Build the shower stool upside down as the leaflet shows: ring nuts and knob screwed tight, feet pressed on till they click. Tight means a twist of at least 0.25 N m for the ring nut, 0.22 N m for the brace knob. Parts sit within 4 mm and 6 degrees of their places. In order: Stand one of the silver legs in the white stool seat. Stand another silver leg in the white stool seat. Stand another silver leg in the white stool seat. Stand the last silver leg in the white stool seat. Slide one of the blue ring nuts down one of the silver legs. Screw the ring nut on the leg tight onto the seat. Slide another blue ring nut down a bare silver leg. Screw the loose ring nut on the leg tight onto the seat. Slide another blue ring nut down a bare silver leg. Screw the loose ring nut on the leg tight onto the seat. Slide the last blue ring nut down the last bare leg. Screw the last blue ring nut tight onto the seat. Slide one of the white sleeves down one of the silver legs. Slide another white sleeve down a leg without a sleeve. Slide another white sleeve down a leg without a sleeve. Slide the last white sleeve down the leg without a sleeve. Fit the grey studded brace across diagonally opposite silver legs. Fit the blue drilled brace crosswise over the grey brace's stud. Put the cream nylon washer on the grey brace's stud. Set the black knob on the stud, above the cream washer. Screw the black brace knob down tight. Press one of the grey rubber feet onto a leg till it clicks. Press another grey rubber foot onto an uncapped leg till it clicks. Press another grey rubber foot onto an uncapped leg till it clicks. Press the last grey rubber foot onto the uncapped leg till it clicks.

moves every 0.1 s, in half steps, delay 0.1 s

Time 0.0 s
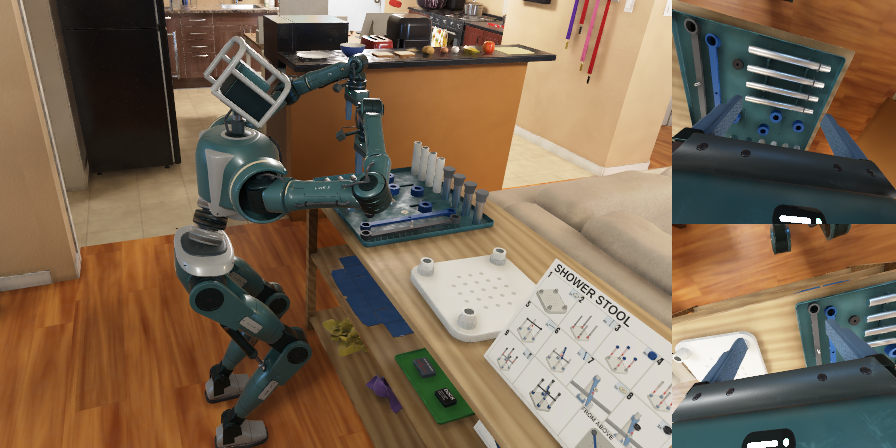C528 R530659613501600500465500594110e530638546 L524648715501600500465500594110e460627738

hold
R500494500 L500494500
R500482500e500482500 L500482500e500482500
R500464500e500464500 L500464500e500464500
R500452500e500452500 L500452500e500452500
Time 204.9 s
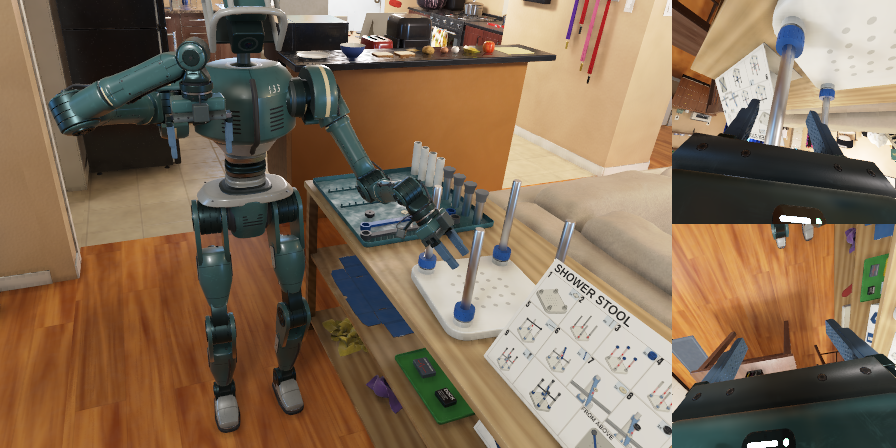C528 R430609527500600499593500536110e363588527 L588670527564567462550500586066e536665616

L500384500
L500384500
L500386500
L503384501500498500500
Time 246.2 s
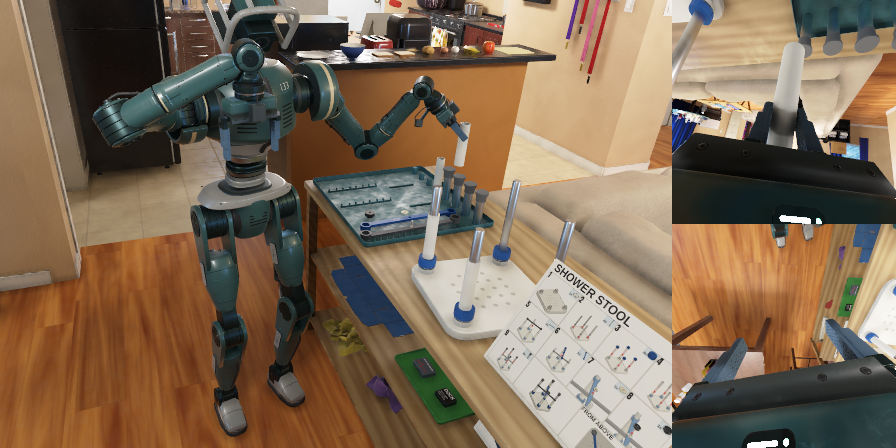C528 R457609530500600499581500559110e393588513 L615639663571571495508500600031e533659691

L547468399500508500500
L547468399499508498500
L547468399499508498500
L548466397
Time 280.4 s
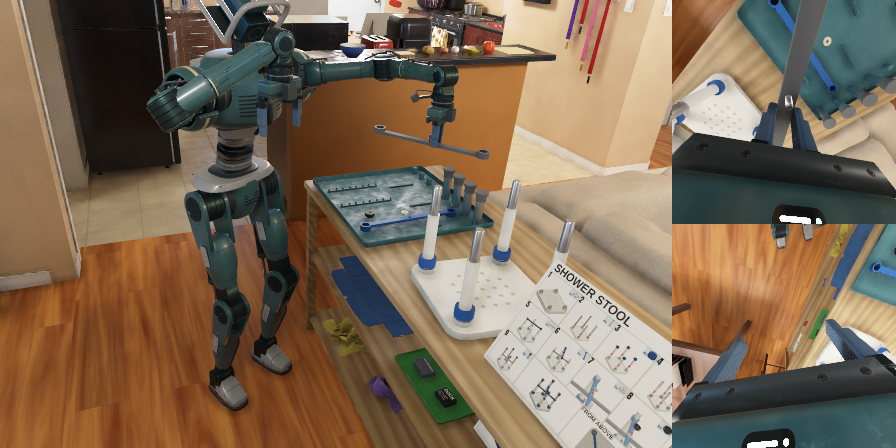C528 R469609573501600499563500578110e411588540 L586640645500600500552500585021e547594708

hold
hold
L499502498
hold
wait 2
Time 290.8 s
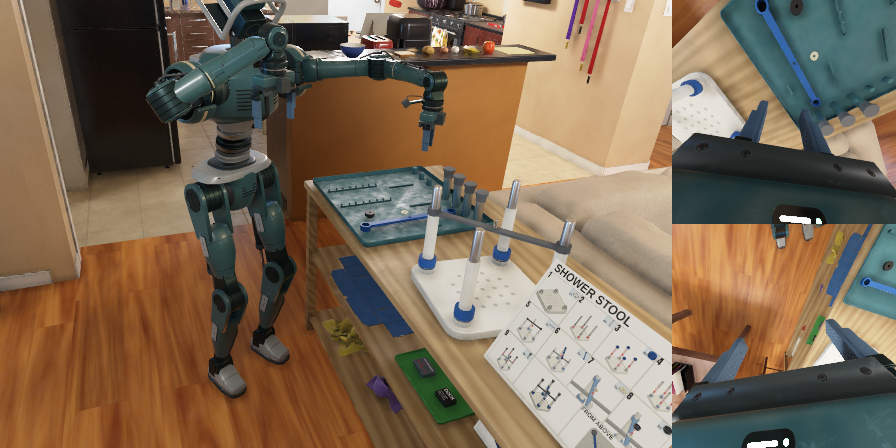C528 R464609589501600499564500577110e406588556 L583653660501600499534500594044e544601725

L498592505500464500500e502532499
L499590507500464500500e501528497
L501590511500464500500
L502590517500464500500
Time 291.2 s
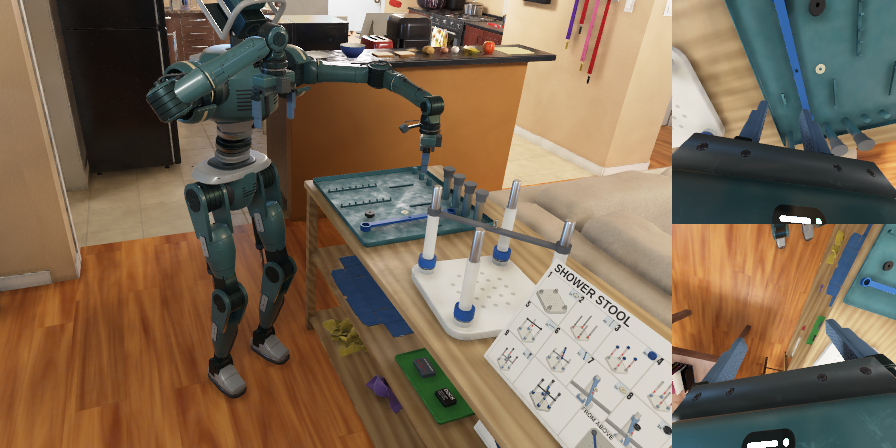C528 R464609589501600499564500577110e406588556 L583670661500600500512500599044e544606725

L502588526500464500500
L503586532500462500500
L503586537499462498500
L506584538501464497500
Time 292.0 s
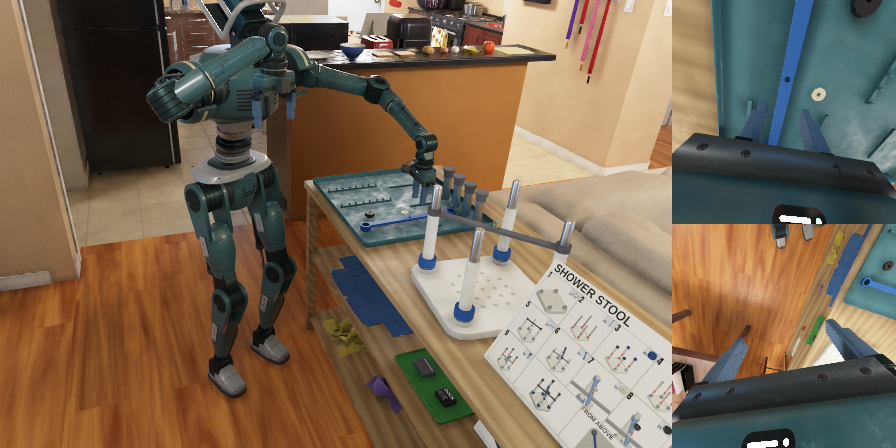C528 R464609589501600499564500577110e406588556 L584704673500600500463500593044e542619728

hold
L500506500
L497532499
L494560496
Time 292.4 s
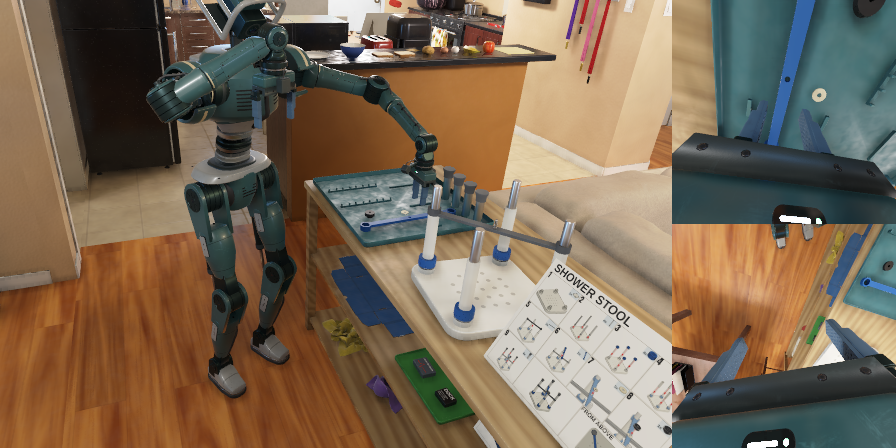C528 R464609589501600499564500577110e406588557 L584705673500600500463500593044e542621727

L493572495502500499500
L495566496
L499546498
L500528500
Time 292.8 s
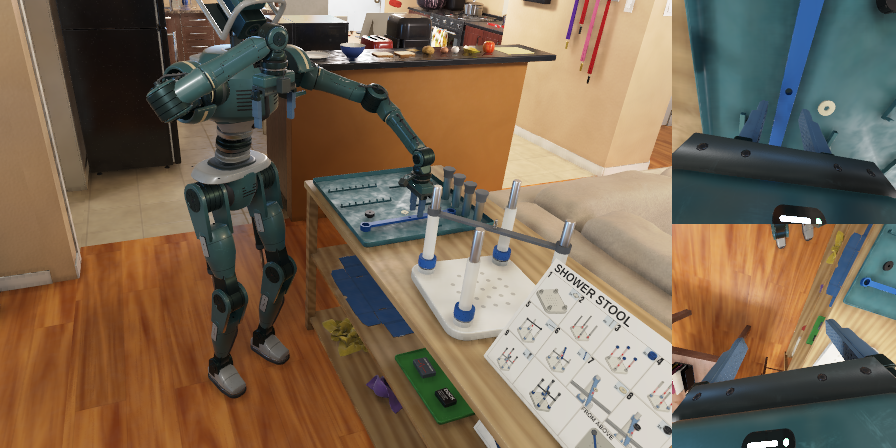C528 R464609589501600499564500577110e406588557 L583717672500600501463499593044e540627723

L500514500
hold
hold
L500498500499500498460
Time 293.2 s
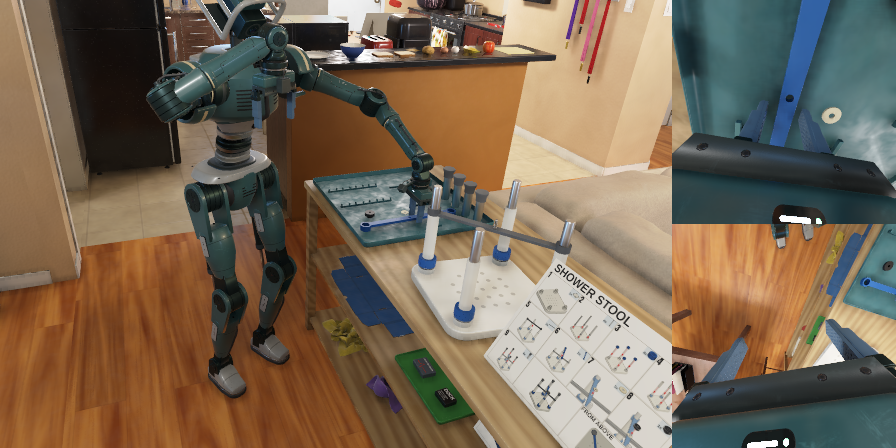C528 R464609589501600499564500577110e406588557 L583721672501600501463499593044e539629721

L500498500499500498460
L500500500500500500461
hold
hold
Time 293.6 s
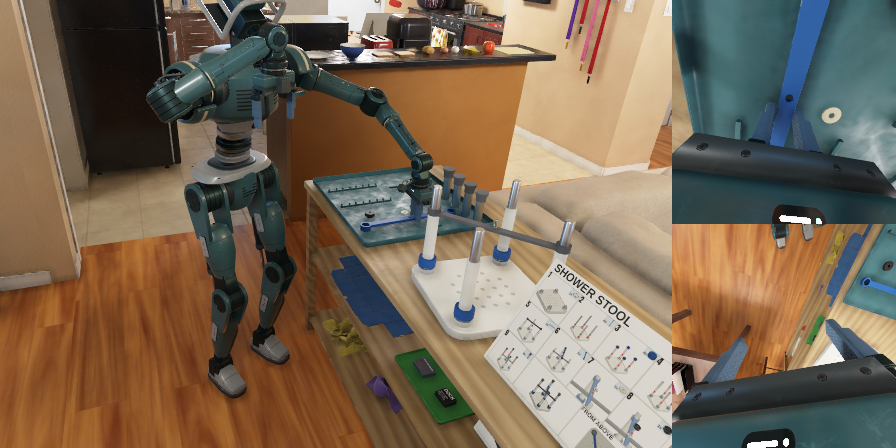C528 R464609589501600499564500577110e406588557 L583721672501600500463500593022e540629721

hold
L500494500
L500456500
L500412500500498500500e514446536
L499386498500490500500e515436537
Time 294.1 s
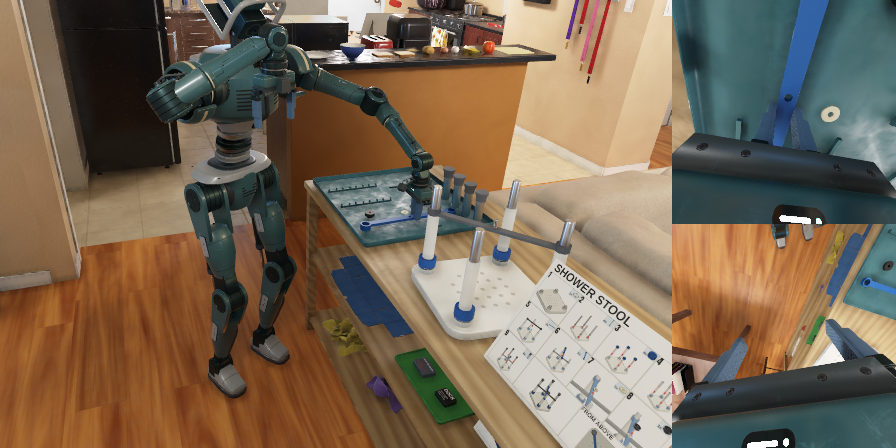C528 R464609589500600500564500577110e406588557 L583715672501600500463500593021e541624725

L498384496501482502500e508442534
L499384494501476502500e506448526
L497388495501472502500e502452526
L497386495498470501500e501454524
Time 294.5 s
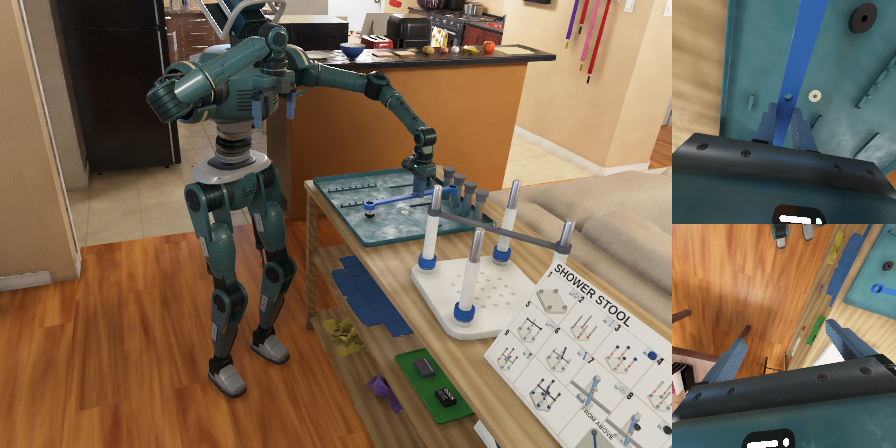C528 R464609589500600500564500577110e406588557 L583692671501600501451500587021e542613731

L496386493500468500500e501456515
L496386493500468500500e502458508
L495386491501470502500e498460505
L495386491501470502500e498458501
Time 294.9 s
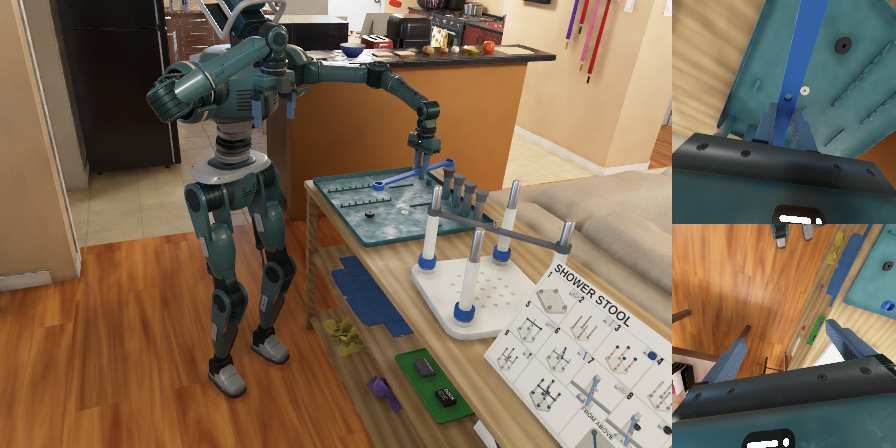C528 R464609589500600499564500577110e406588556 L582668670501600500432500574021e542604734

L495388491500470500500e501458493
L495388491500470500500e497458495
L495392491500472500500
L497432495500482500500
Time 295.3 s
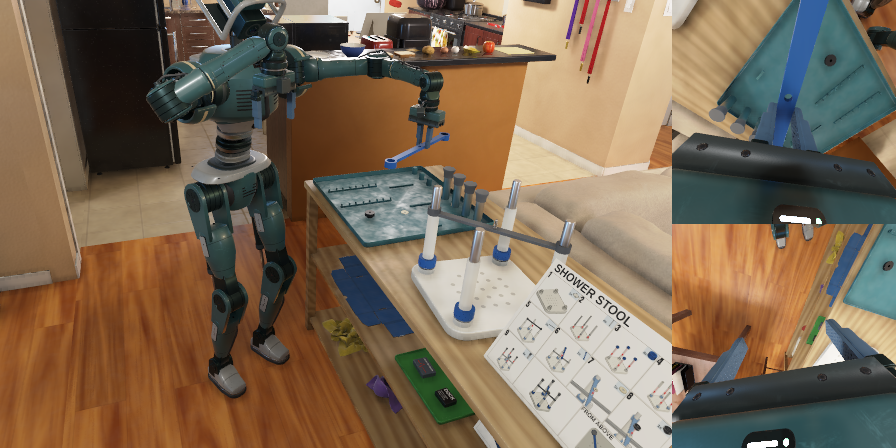C528 R464609589500600499564500577110e406588557 L581647669500600500420500560021e542597734

L498476496
L500500500
hold
hold
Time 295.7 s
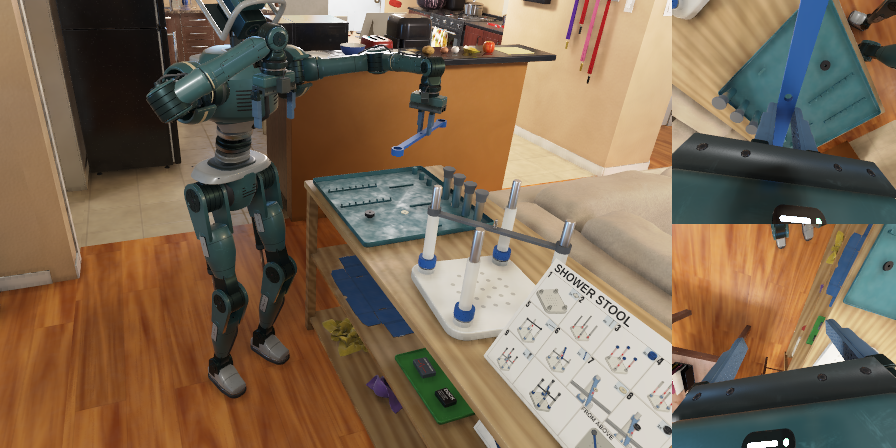C528 R464609589501600499564500577110e406588557 L580639668500600500415500553021e542594732

hold
hold
L502502499
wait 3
B502499500
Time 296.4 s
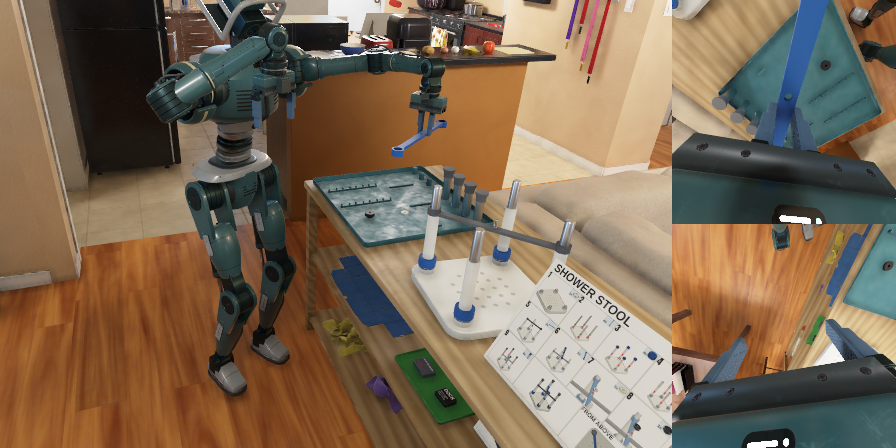C528 R464609589501600499564500577110e406588557 L580639668500600500415500553021e542594732

B508495500
B516491500
B524486500
L501500497501498502500 B531481501
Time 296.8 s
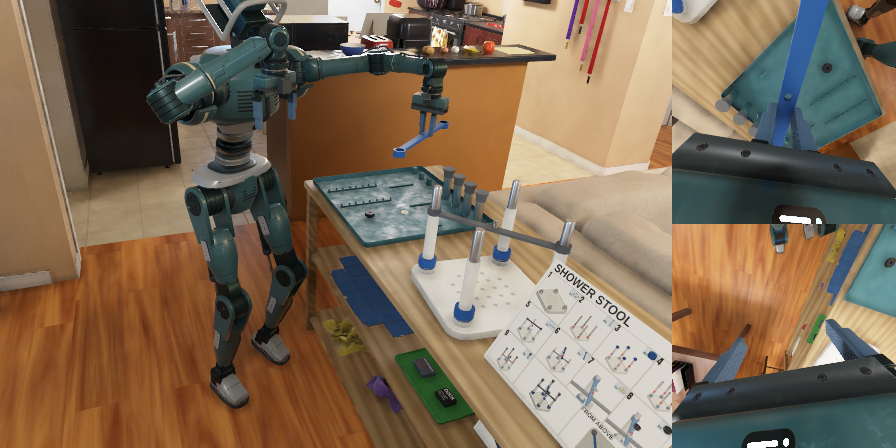C528 R466609585501600499564500577110e407588553 L582639664500600500415500553021e543594729

B539477501
L499500498500500500500 B546473501
B550470500
B555467501
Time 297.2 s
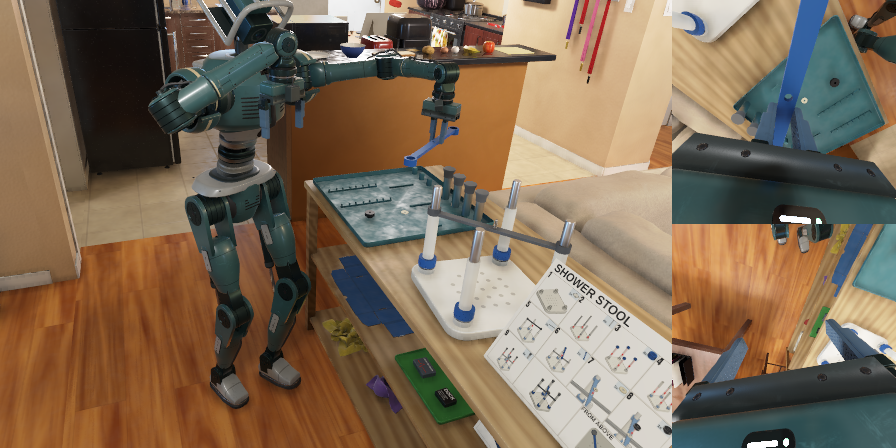C528 R473609567501600499564500577110e413588537 L589639646500600500415500552021e549594713

B558465501
B561464501
B562463501
B563463501
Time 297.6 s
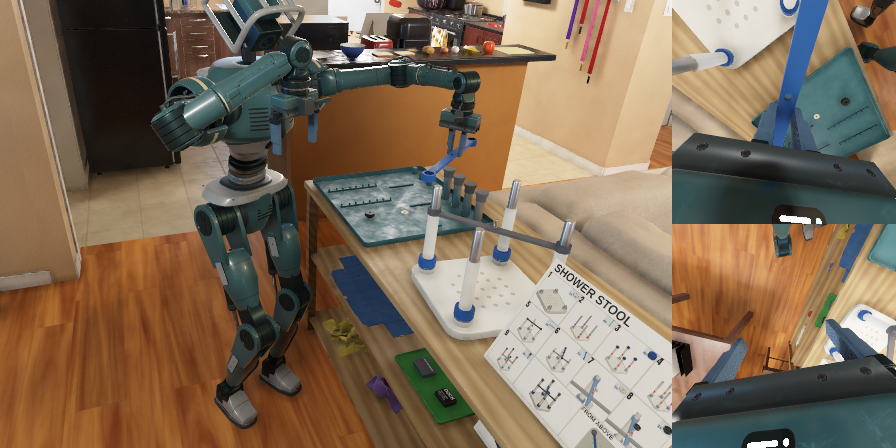C528 R484609536501600499563500577110e426588503 L600639616500600500415500552021e561594679

B561464501
L500498500 B559465501
B557467501
B552469501
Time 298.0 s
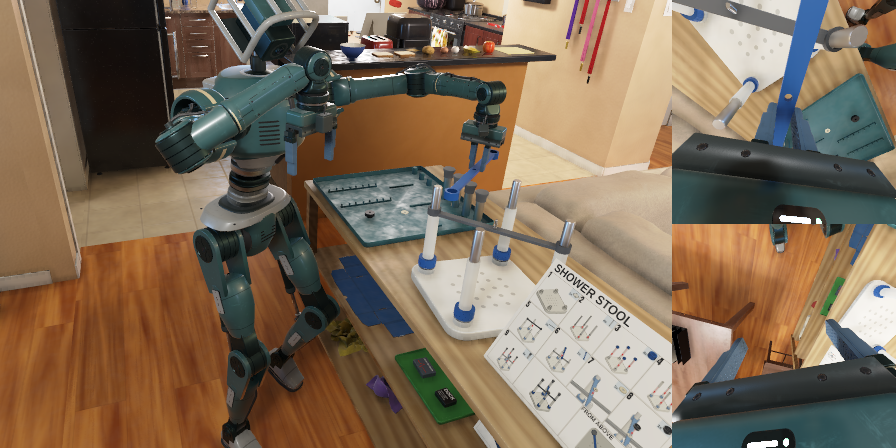C528 R493609512501600500563500577110e434588482 L609639592500600500415500552021e569594659

B547472501
B541475501
B535480500
B527484500
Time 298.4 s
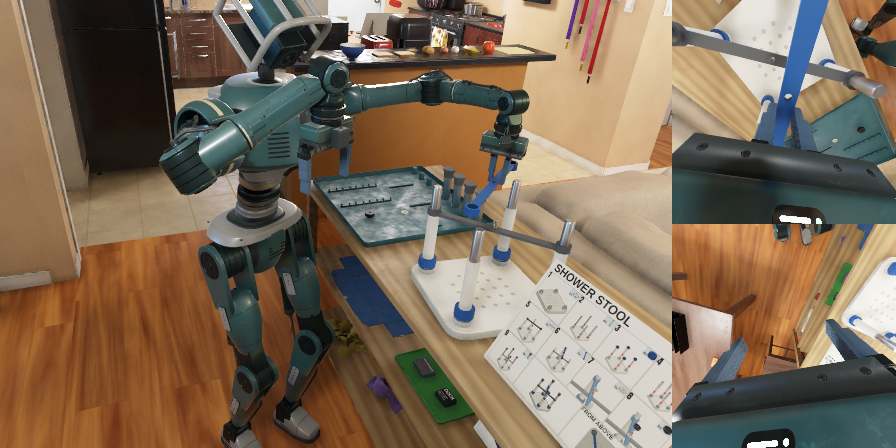C528 R501609491500600500563500578110e442588460 L616639571500600500414500552021e577594637

B519489500
B510494500
hold
hold
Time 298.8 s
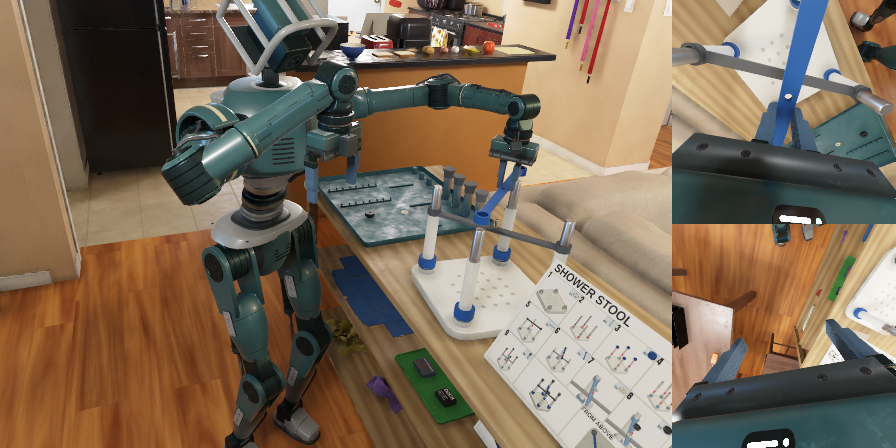C528 R504609483500600500563500578110e446588451 L619639564500600500415500552021e580594628

hold
hold
hold
L504516498
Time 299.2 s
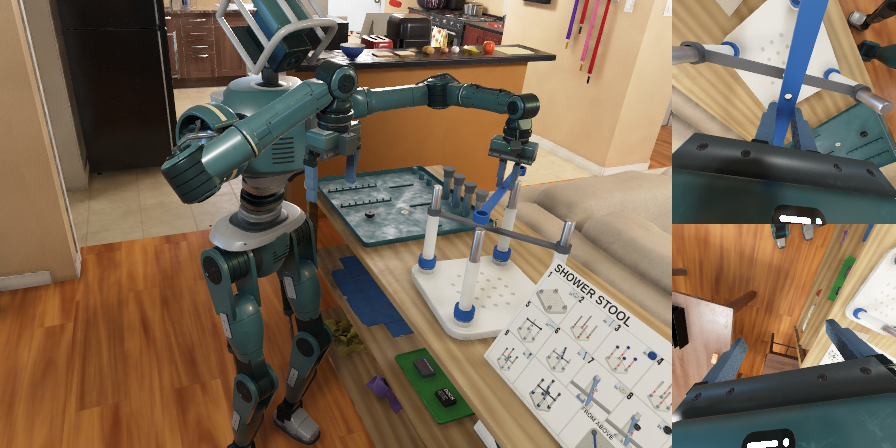C528 R504609484501600500563500578110e446588451 L619639564500600500414500552021e580594628

L505530497
L505530497
L504520498
L500520500
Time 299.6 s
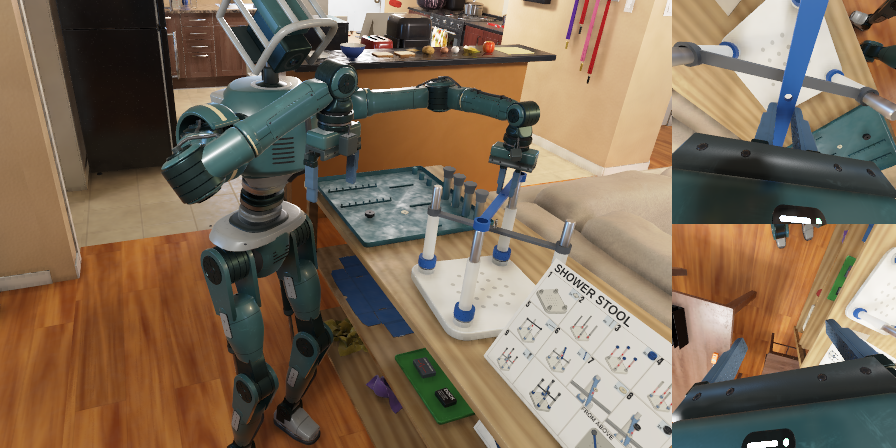C528 R504609484501600499563500578110e446588451 L620644564500600500414500552021e581596627

L498526501
L499524498
hold
L500504500
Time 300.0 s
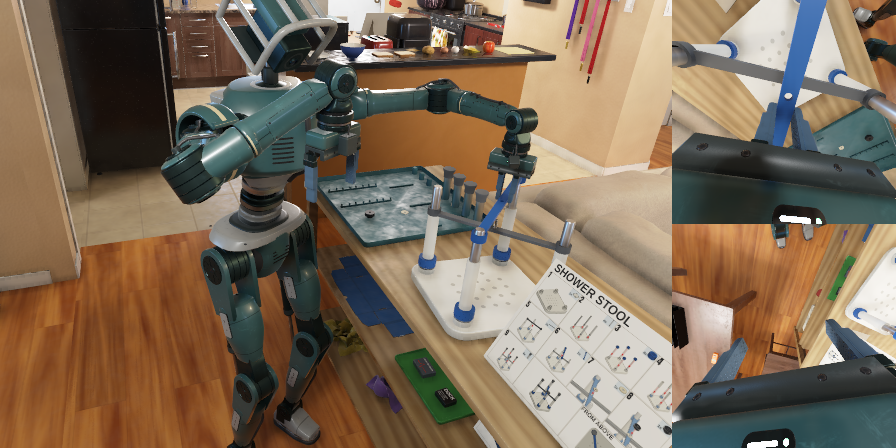C528 R504609484501600499563500578110e446588451 L620648564501600502415500552021e581597627

hold
L500500500
L500486500
L500470500
L501458502
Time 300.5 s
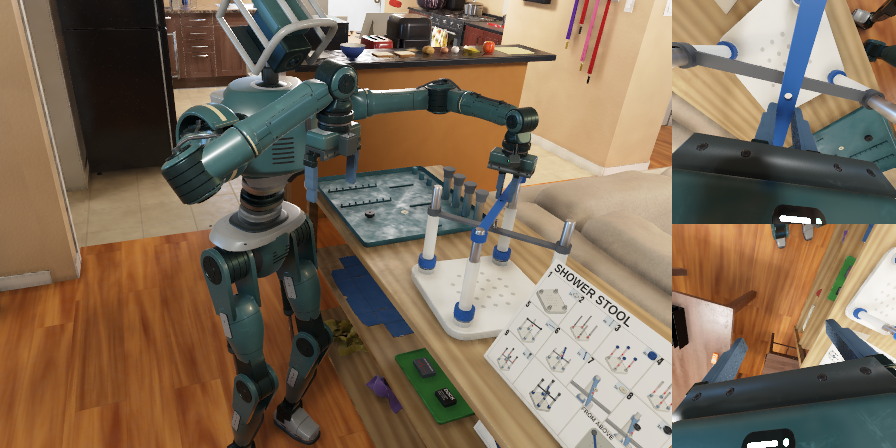C528 R504609484500600499563500578110e446588451 L620646564500600500415500552021e581597627

L500458500
L500472500
hold
hold
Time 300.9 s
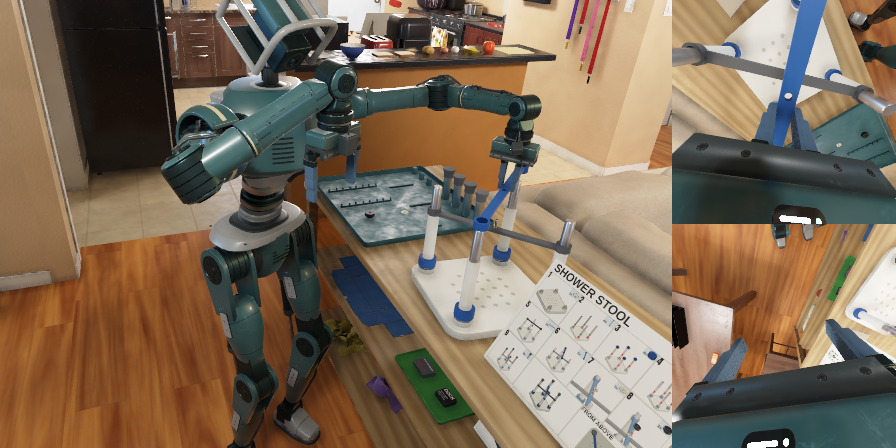C528 R504609484501600499563500578110e446588451 L620639564500600500414500552021e581595627

hold
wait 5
L498512501493498504500
L498524501488498506500
L499524503
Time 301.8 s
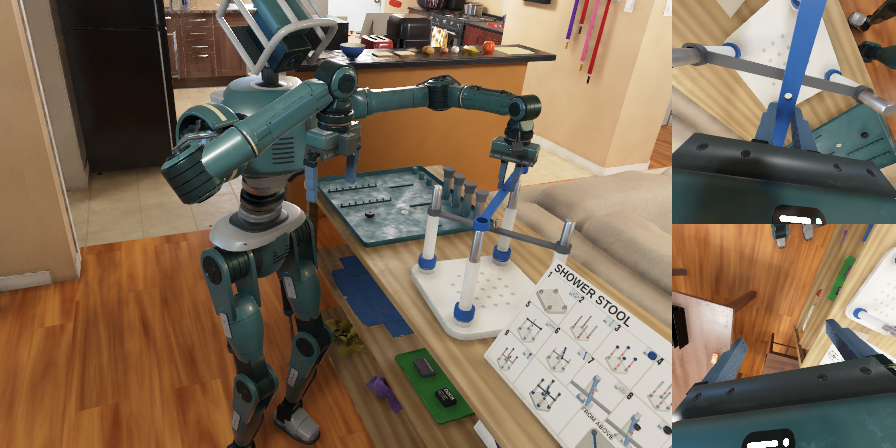C528 R504609484501600500563500578110e446588451 L620640564499600499414500552021e581596628

L500518500496500502500
L499522498
L500528500
L501520502
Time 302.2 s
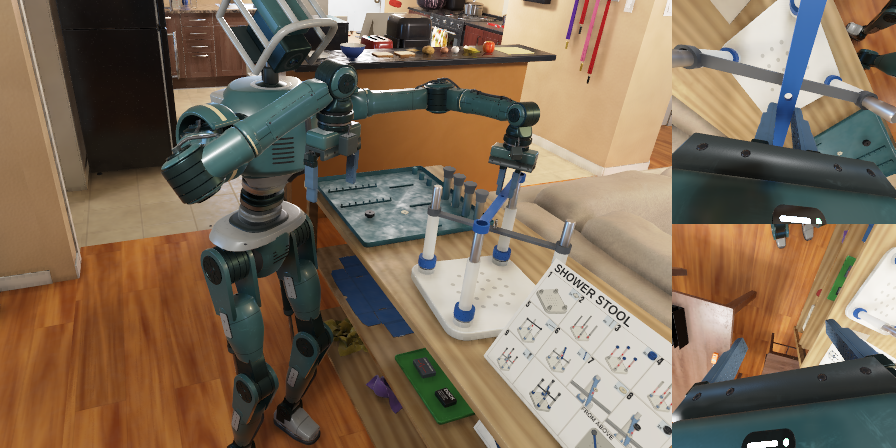C528 R504609484501600500563500578110e446588451 L620646564497600495414500551021e580599630

hold
hold
hold
L500532500e499504503
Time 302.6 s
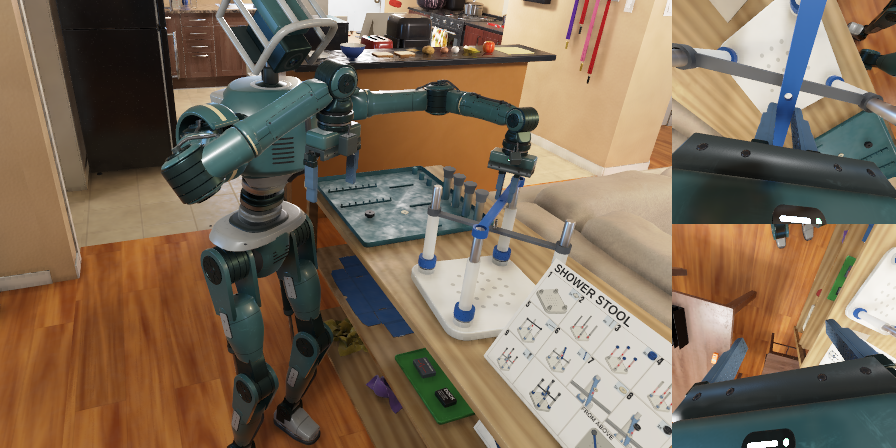C528 R504609484501600499563500578110e446588451 L620648564497600494414500551021e580599630

L498566501e501514502
L498582501
L499572498
L499554498
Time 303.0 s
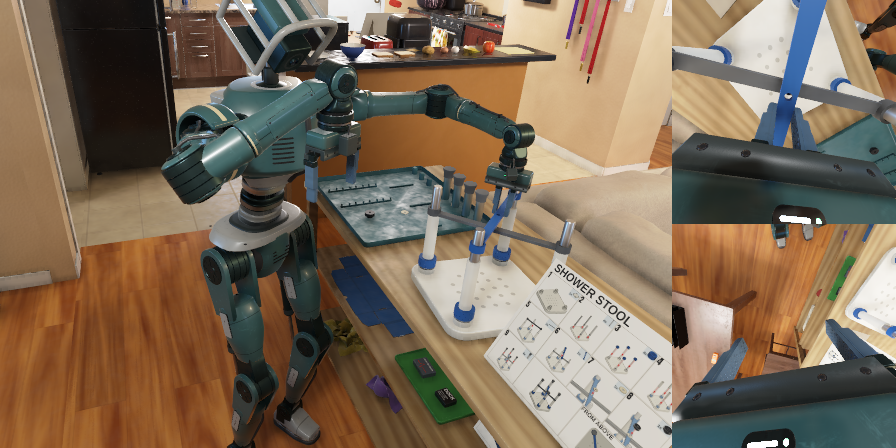C528 R504609484501600499563500578110e446588451 L620660564497600495414500551021e581602630

L500534500500500500523
L500516500
hold
L500500500
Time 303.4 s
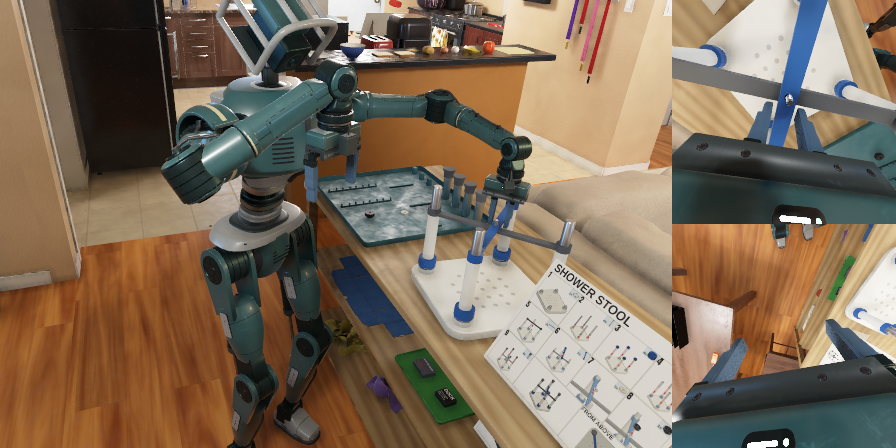C528 R504609484501600499563500578110e446588451 L620667564497600494414500551036e581605630

hold
hold
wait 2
L501470502
L502440504
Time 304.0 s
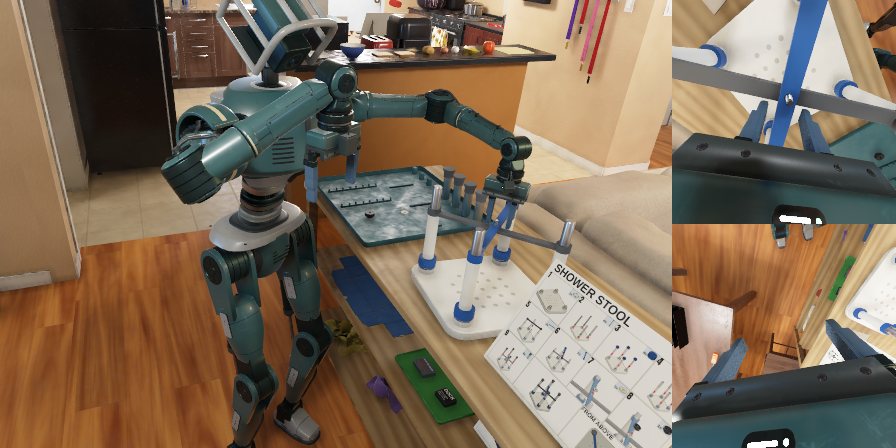C528 R504609484501600499563500578110e446588451 L620667564497600495414500551044e581605630

L502424504
L502430504
L501456502
L502482499
